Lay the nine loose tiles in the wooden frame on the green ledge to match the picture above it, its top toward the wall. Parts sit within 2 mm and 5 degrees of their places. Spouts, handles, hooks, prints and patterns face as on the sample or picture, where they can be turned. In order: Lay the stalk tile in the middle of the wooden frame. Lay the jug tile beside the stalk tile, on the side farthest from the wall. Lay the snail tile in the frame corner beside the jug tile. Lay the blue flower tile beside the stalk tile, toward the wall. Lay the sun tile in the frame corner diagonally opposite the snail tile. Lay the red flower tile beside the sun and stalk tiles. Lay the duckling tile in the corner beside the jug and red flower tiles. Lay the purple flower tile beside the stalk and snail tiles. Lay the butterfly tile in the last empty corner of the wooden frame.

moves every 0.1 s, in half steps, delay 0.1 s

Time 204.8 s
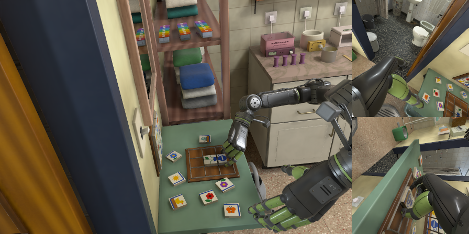C533 R521678452434575499501499400040t514509624i515584625m506544568r490540559l478540554e621645496 L532611350462565566570473567096t515512623i521394624m504394625r487393622l472396602e570591262

R501486497t501501500i500498500m500499504r500500502l501499504
R499476498m500500503r500500502l500500502
R500466500500502500500r500500502l500500502
R499464503500508500500i500499500r500500502
R497472508500518500500r500500502
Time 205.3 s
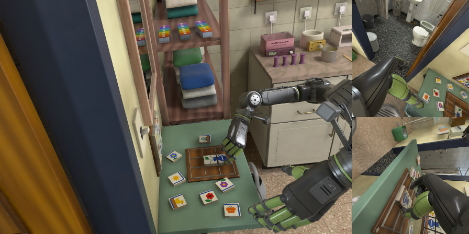C533 R521673453434575499500499400038t515510624i515583625m506544574r490541563l478539559e620644497 L532611350462565566570473567096t515512623i521394624m504394625r487393622l472396602e570591262

R491480515500530500500r500500502
R486490523500542500500e512492502
R482494529501552502500e509494501
R481496532501556502500e501504497
R481498532500558500500e491514495
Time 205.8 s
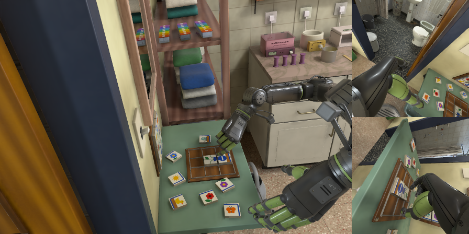C533 R518669459437575520469499405038t515511624i515583625m506544574r490540566l479539560e622643497 L532611350462565566570473567096t515512623i521394624m504394625r487393622l472396602e570591262

R479496533500560500500
R478496535501560502500
R476496536501558502500
R477496538501558502500
R477496538500558500500
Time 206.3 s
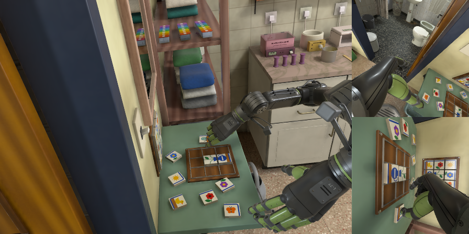C533 R512669470457576549424499435038t515511624i515583625m506544574r490540566l479539560e616647496 L532611350462565566570473567096t515512623i521394624m504394625r487393622l472396602e570591262

R477496538500560500500
R477494538501560502500e431508490
R480498534501554502500e435520479
R481504532500550500500
R485510526500540500500
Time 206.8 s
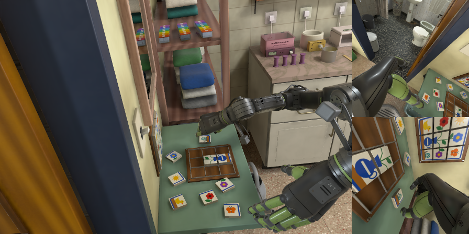C533 R507670481489576564401499485038t515511624i515583625m506544574r490540566l479539560e598649494 L532611350462566565570473567096t515512623i521394624m504394625r487393622l472396602e570590262

R490516517500526500500
R497518508502514499500
R501514502503506501500
R502510499
hold
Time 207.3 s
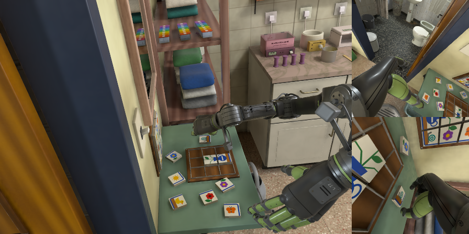C533 R505674485505576565400499508038t515511624i515583625m506544574r490540566l479539560e591654489 L532611350462566566570473567096t515512623i521394624m504394625r487393622l472396602e570590262

hold
hold
R502504499
R504514498
R504516498499500498500
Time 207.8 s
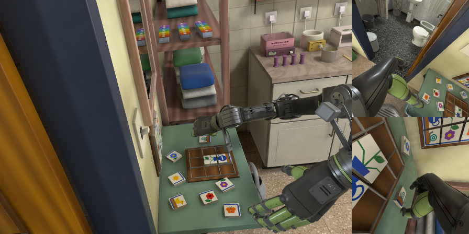C533 R505676486505576565400499508038t515511624i515583625m506544574r490540566l479539560e591655489 L532611350462565566570473567096t515512623i521394624m504394625r487393622l472396602e570590262

R503514497
R501512497
R502508499
R504502498
hold
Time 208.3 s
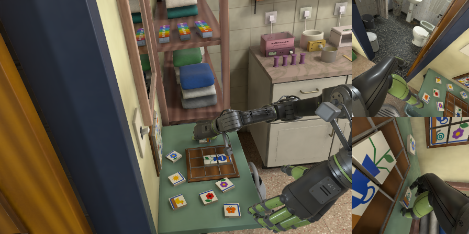C533 R505680486505576564400500508038t515511624i515583625m506544574r490540566l479539560e592656488 L532611350462566566570473567096t515512623i521394624m504394625r487393622l472396602e570590262

hold
hold
Rt500505500i500495500
hold
Ri500495500
Rt500504500i500495500
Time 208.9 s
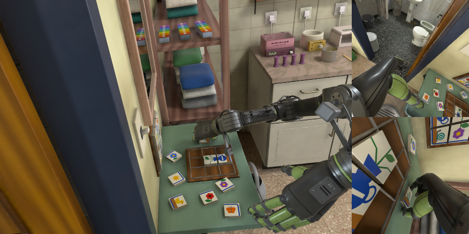C533 R505680485505576564400500508033t515514624i515579625m506544574r490540566l479539560e592656488 L532611350462566566570473567096t515512623i521394624m504394625r487393622l472396602e570590262

Rt500504500i500495500
Ri500495500
Rt500502500i500497500
Rt501506499i501493499m500500498r500500498l500500498
Rt501510498i501490498m500500497r500500497l501500497
Rt501510499m500500497
R502492499t500511499i501490499m500500497r500500497l501501497
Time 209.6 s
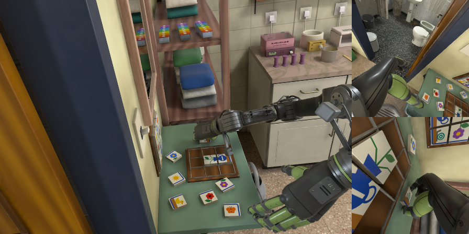C533 R505680485505576564400500508028t515516624i515575625m506544573r490540564l479539558e592656488 L532611350462566566570473567096t515512623i521394624m504394625r487393622l472396602e570590262

R502484499m500500497r500500497
R503472497m500500497l500500498
R505460496i501489498m500500497r500500497l500500498
R508458488500498500500
R518462475500496500500m500500497r500501497l500501498
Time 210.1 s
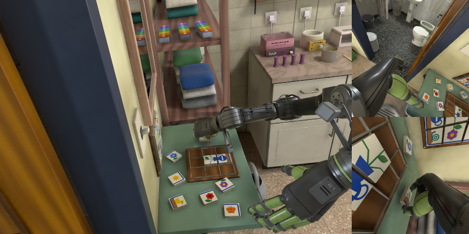C533 R505675485505576564400500508027t515517624i515575626m506544568r490540560l479540555e591655489 L532611350462566566570473567096t515512623i521394624m504394625r487393622l472396602e570590262

R531474459500494500500
R543486441500492500500m500500497l500501498
R548496433500492500500r499501498
R548504433500492500500
R540510445500492500500m500501499l500501499
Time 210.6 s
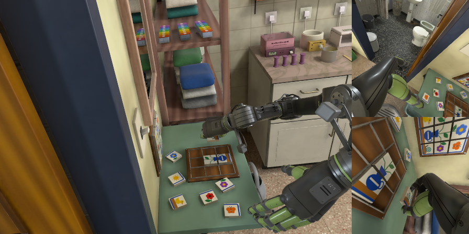C533 R514670473501576564400500501028t515517624i515574625m507544564r490541557l478541552e592655489 L532611350462565566570473567096t515512623i521394624m504394625r487393622l472396602e570590262

R528514463
R515514479500498500500
R507512491
R504508498
hold
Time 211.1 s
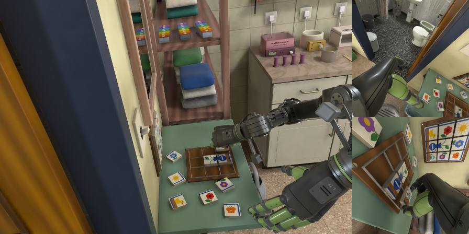C533 R520674464498576565400500497028t515517624i515574625m506545563r490542556l478542551e594659487 L532611350462565566570473567096t515512623i521394624m504394625r487393622l472396602e570590262

hold
hold
R501502497499500498500
R501510497
R501512497
R501510497
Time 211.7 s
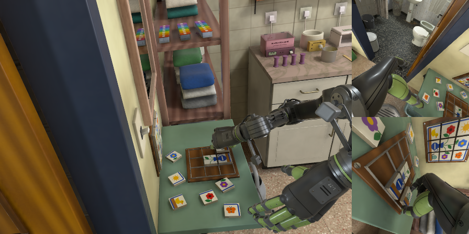C533 R520676464499577564400501497028t515517624i515574625m506545563r490542556l478542551e594659486 L532611350462565566570473567096t515512623i521394624m504394625r487393622l472396602e570590262

R502508499
R502506499
hold
hold
Rt501508499i501493499r500501500
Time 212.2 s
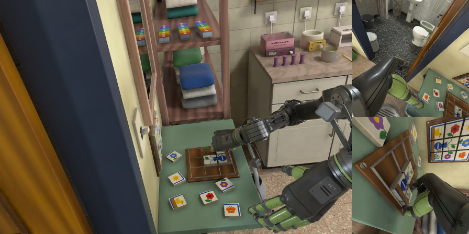C533 R520678464499577564400501497028t515517624i515574625m506545563r490542556l478542551e595660486 L532611350462565566570473567096t515512623i521394624m504394625r487393622l472396602e570590262

Rt500503500i500497500
Rt500499500i500501500r500499500
Rt500497500i500503500r500499500
Rt500495500i500505500
Rt500493500i500508500m500499505r500500503l501498502
Rt500496500i500506500m500498507r500499504l500499503
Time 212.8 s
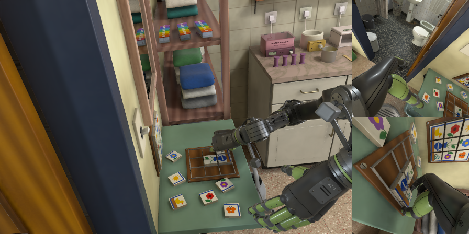C533 R519678464499577564400501497034t514513625i514579626m506545563r490541556l478542551e595660486 L532611350462565566570473567096t515512623i521394624m504394625r487393622l472396602e570590262

Rt501499500m500498508r500499507l501498506
Ri501500500m500500506l500499504
R502490499m500501504r500500503
R502480499r500500502l500500502
R502470499r500500502e485488506
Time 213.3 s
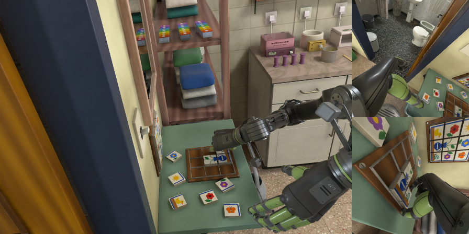C533 R519677464499577564400501497038t515510625i515583626m506544573r490540563l478540557e595660486 L532611350462565566570473567096t515512623i521394624m504394625r487393622l472396602e570590262

R497462499500498500500m500500501r500500502
R482466499500490500500r500500502l501500501
R464472497502482499500
R443484498503474501500l500500501
R428492498501464502500
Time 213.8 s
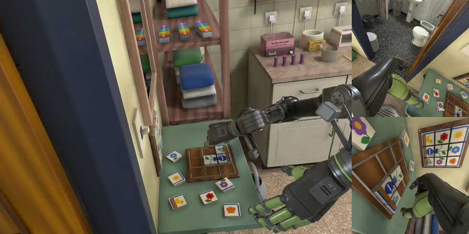C533 R513669463492576564401501487038t515510625i515583626m506544574r490540566l479540559e590656488 L532611350462565566570473567096t515512623i521394624m504394625r487393622l472396602e570591262

R417496498501458502500
R410496498501458502500
R410498498501456502500
R413498499502456504500
R420502501502460504500
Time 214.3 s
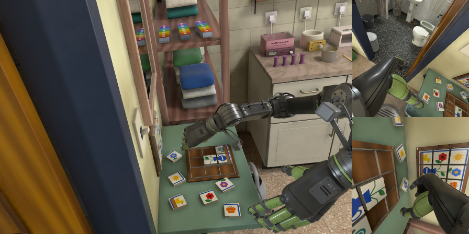C533 R488669463468575557413500451038t515510625i515583626m506544574r490540566l478540559e585652488 L532611350462566566570473567096t515512623i521394624m504394625r487393622l472396602e570591262

R428508499502464504500
R447518498499474503500
R467522499499482503500
R486520497
R499514498
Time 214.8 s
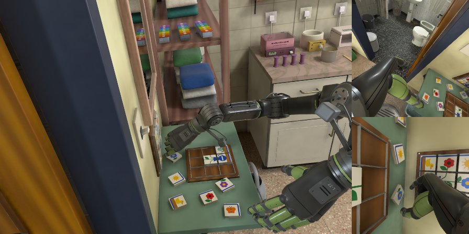C533 R472673463453574548428499431038t515510625i515583626m506544574r490540566l478540559e579651486 L532611350462566566570473567096t515512623i521394624m504394625r487393622l472396602e570590262

R504506498
hold
R501498497
hold
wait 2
R506506498
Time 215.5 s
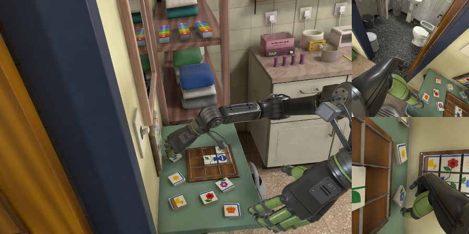C533 R472675463453574548428498431038t515510625i515583626m506544574r490540566l478540559e579652486 L532611350462565566570473567096t515512623i521394624m504394625r487393622l472396602e570590262

R506514498500498500500
R504516498
R504514498
R504512498
R502508499
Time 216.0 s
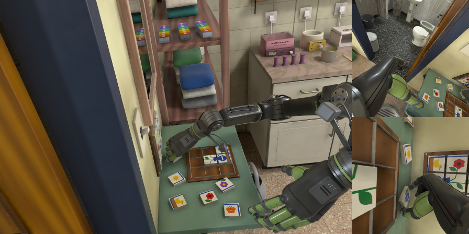C533 R473679463452574547428498430038t515510625i515583626m506544574r490540566l478540559e581653486 L532611350462566566570473567096t515512623i521394624m504394625r487393622l472396602e570591262

hold
hold
Rt500504500i500495500
hold
Rt500504500
Rt500504500i500495500
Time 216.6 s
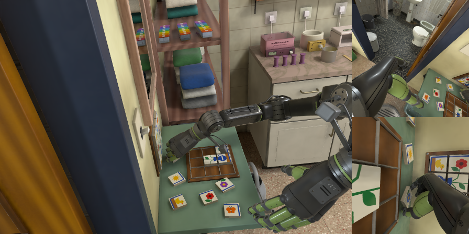C533 R473680463452574547428498430033t515513625i515579626m506544574r490540566l478540559e581653486 L532611350462565566570473567096t515512623i521394624m504394625r487393622l472396602e570591262

Rt500504500i500495500
Ri500495500
Rt501500500i500497500
Rt501504499i501495499m500500499
Rt501508499i501491499m500500497r500500497l501500498
Rt501511498i501490498
R504496498t501511498i501489498m500500497r500500497l501501497
R504488498t501511499m500500497r500500497
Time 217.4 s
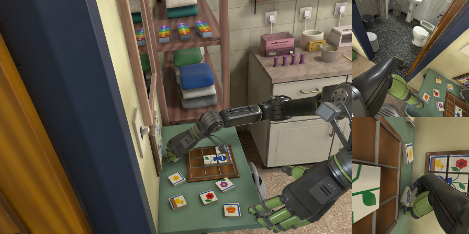C533 R473680463452574547428498430028t515516624i515574625m507544572r490540564l479540558e581653486 L532611350462565566570473567096t515512623i521394624m504394625r487393622l472396602e570591262

R502478499m500500497r500500497l501500498
R501466497m500500497r500500497l500500498
R505458496500496500500
R517460493500486500500m500500497r500501497l500500498
R528468489500476500500
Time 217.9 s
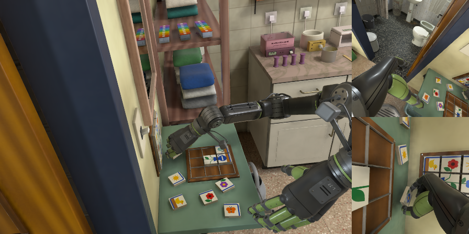C533 R473674463452574547429498429028t515516624i515574625m507544568r490540560l479540554e580651487 L532611350462565566570473567096t515512623i521394624m504394625r487393622l472396602e570591262

R543482482500462500500m500500497r500501497l500501498
R552492479500448500500
R557498476500440500500
R559498476499438498500t500511498m500501498r500501499l500501498e538444530
R555500477500444500500e528468516
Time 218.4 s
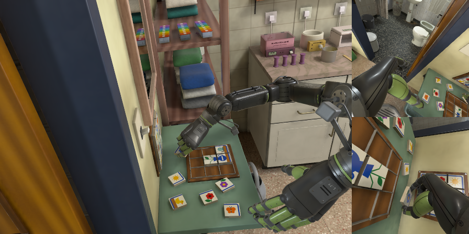C533 R484669457437573525462499408028t515516624i515574625m507544564r490541557l478541552e590636497 L532611350462565566570473567096t515512623i521394624m504394625r487393622l472396602e570591262

R547504478498450501500
R534510484498462501500t500511499r499501499
R521514489498476501500
R512514493500488500500
R506510498
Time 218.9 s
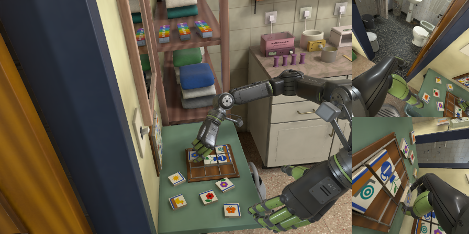C533 R494672452431572499500498400028t515516624i515574625m507545563r490543556l478542550e595634499 L532611350462565566570473567096t515512623i521394624m504394625r487393622l472396602e570591262

R502504499
hold
hold
hold
R503504497499500498500
R504510494
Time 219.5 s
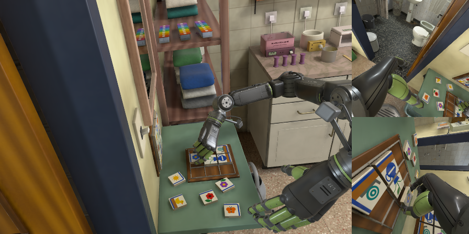C533 R494674452431573498502499400028t515516624i515574625m507545563r490543556l478542550e595635499 L532611350462565566570473567096t515512623i521394624m504394625r487393622l472396602e570591262

R505512496500502500500
R505512496
R503508497
R502506499
hold
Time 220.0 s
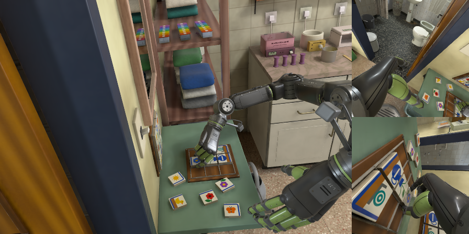C533 R495677451432573498501498400028t514516624i515574625m507545563r490543556l478542550e596637499 L532611350462565566570473567096t515512623i521394624m504394625r487393622l472396602e570591262

hold
Rt501508499i501492499
Rt500503500i500497500
Rt500499500i500501500
Rt500497500i500503500
Rt500495500i500505500
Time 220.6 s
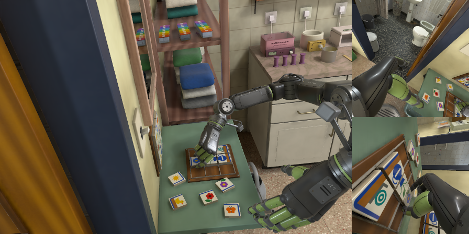C533 R495677451432573498501498400030t514515625i514576625m507545563r490543556l478542550e596637498 L532611350462566566570473567096t515512623i521394624m504394625r487393622l472396602e570591262

Rt501493500i501508500m500499505r500499504l500498504
Ri501507500m500499506r500499503l501497504
Rt502496500i501506500m500500506r500498507l500499504
Ri501504500m500500506r500499504l500500502
R501490497m500500505l500500502
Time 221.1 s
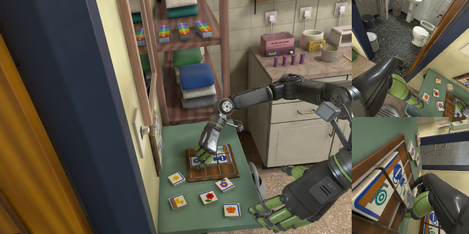C533 R495678451432573498501498400041t514509624i515584625m507544569r490541561l478540555e596637498 L532611350462566566570473567096t515512623i521394624m504394625r487393622l472396602e570591262

R501482497t501504500i500497500m500499504r500500504l501499505
R501472497t501509500i500491500m500500501r500500502l501499503
R498466496502498499500t500512499i500488499m500500497r500501498l501501499
R486466486501490497500t500499500i500501500m500500501r500500501l501500501
R472474475500480496500
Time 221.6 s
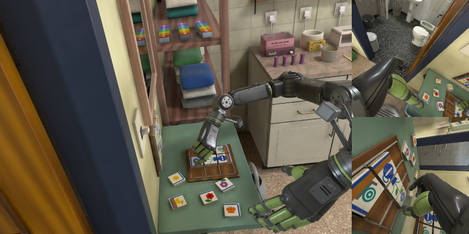C533 R494672451432573497503499400028t516517624i516576625m507544571r490541563l479540557e595635499 L532611350462565566570473567096t515512623i521394624m504394625r487393622l472396602e570591262

R453484461501468493500r500500502l500500502e412562445
R443492450502460490500r500500501l500500501e387556426
R440498445502458490500
R444502448503462492500
R460508460504470494500
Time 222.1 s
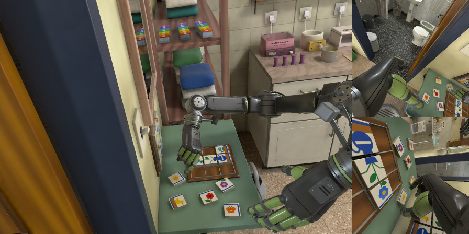C533 R480671437443579477536498407037t515511625i515583625m507543574r490541566l479539559e570646484 L532611350462566565570473567096t515512623i521394624m504394625r487393622l472396602e570590262

R477512477503482497500
R492512490502492499500
R501510497
R502504499
hold
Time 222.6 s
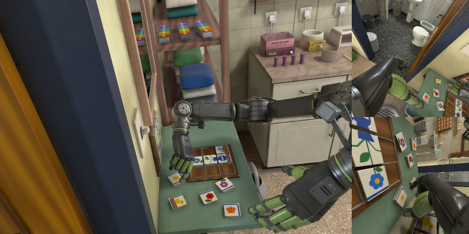C533 R476674432448580471547499412037t515511625i515583625m507543574r490541566l479539559e558646474 L532611350462565566570473567096t515512623i521394624m504394625r487393622l472396602e570590262

hold
R502498499
hold
R504506498
R504514498
R502516499
R502514499
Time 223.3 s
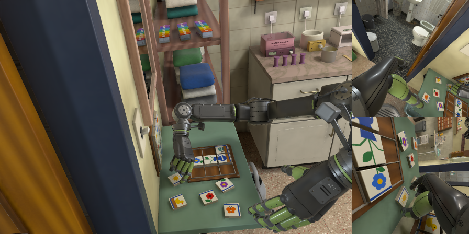C533 R476676432448580471547499412037t515511625i515583625m507543574r490541566l479539559e559647473 L532611350462565566570473567096t515512623i521394624m504394625r487393622l472396602e570590262

R504510498
R504506498
R501502497
hold
hold
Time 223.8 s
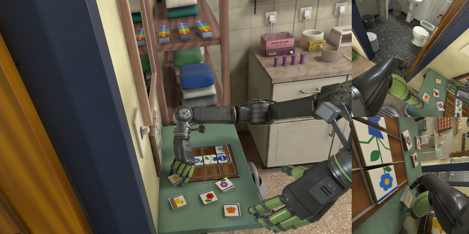C533 R476680433448580471547499412037t515511624i515583625m507543574r490541566l479539559e559648473 L532611350462565566570473567096t515512623i521394624m504394625r487393622l472396602e570590262

hold
Rt500505500i500495500
hold
Rt500505500
Rt500504500i500495500
Rt500504500i500495500
Ri500495500
Rt501500500i500499500
Rt501504499i501495499m500500499l500500499
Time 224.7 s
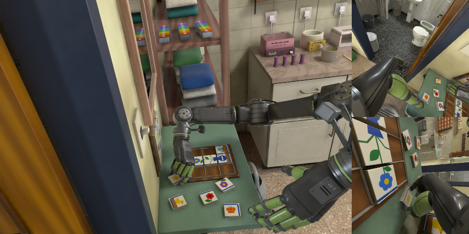C533 R476680432448580471547499412029t515516624i515576625m507543574r490541566l479539559e559648473 L532611350462565566570473567096t515512623i521394624m504394625r487393622l472396602e570590262

Rt501509499i501491499m500500497r500500497l500500497
Rt501510499i501490499l501500497
R502494499t501511499i501490499m500500497r500500497
R502484499i501489498m500500497r500500497l501501498
R502472499500502500500m500500497l501500498
R504462498m500500497r500500497l500500498
R506460500500508500500m500500497r500500497l500500498
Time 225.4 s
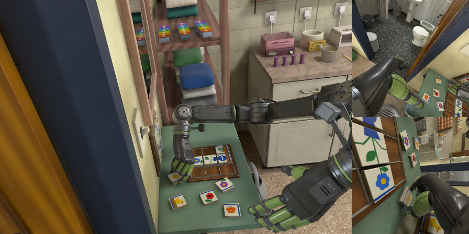C533 R475677433448580472546499411027t515517625i515575625m507544569r490540561l479540555e559647473 L532611350462566566570473567096t515512623i521394624m504394625r487393622l472396602e570590262

R510464498500520500500
R514478498500532500500m500500497r500501497l500501498
R521488498501546502500
R523496497500556500500e558500545
R524496496500560500500m500501498r500501499l500501499
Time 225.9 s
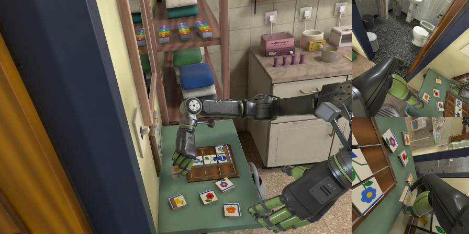C533 R478670433443581485523499403027t515517625i515575625m507544565r490541557l479540552e567647480 L532611350462565566570473567096t515512623i521394624m504394625r487393622l472396602e570590262

R524498496500562500500
R522498495500562500500
R520498496500562500500t500511498r500501499l500501499
R520498496500562500500
R519496499498564501500e497530482
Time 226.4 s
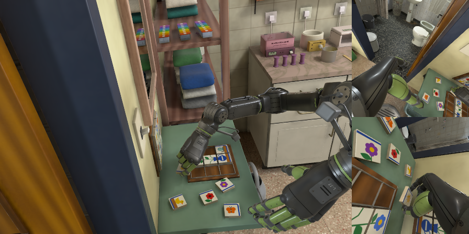C533 R484670434445581519466499406028t515517625i515575625m507545563r490542557l478542551e577645488 L532611350462565566570473567096t515512623i521394624m504394625r487393622l472396602e570590262

R517494499499564503500e487540469
R516492502501564502500
R516494502500564500500
R516496502500564500500
R516496502502564499500
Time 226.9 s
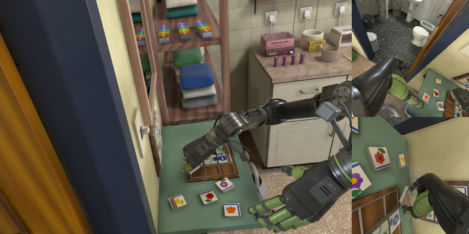C533 R489670435465582546420499441028t515517624i515575625m507545563r490543556l478542551e573655480 L532611350462565566570473567096t515512623i521394624m504394625r487393622l472396602e570590262

R516498502502560499500
R516504502502554499500
R512508502502544499500
R507512501502530499500
R504514500502518499500
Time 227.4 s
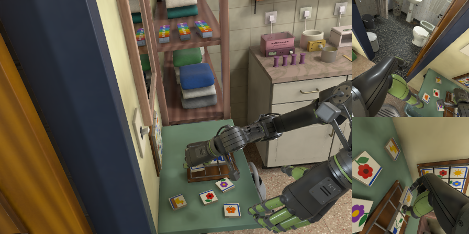C533 R494671436493582557401500489028t515517624i515575625m507545563r490543556l478542551e565661466 L532611350462565566570473567096t515512623i521394624m504394625r487393622l472396602e570590262

R504512500
R503508501
R502502499
R502498499
hold
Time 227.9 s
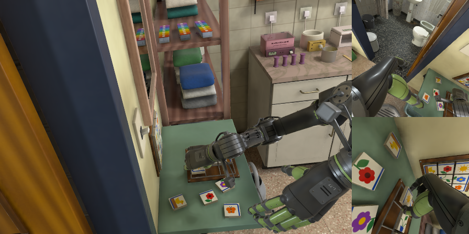C533 R495674437498581558400500497028t515517624i515575625m507545563r490543556l478542551e564663464 L532611350462565566570473567096t515512623i521394624m504394625r487393622l472396602e570590262

hold
R502504499498500501500
R502510499498502501500
R502512499
R501510497
R502508499
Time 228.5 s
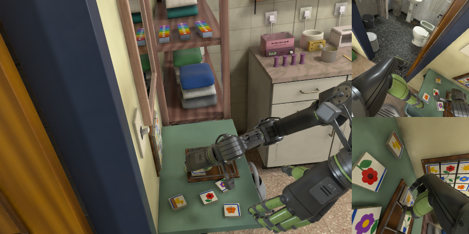C533 R495677437499582557400500498028t515517624i515575625m507545563r490543556l478542551e565664464 L532611350462565566570473567096t515512623i521394624m504394625r487393622l472396602e570590262

R502506499
hold
hold
hold
Rt500505499i501495499
Rt501500500i500499500
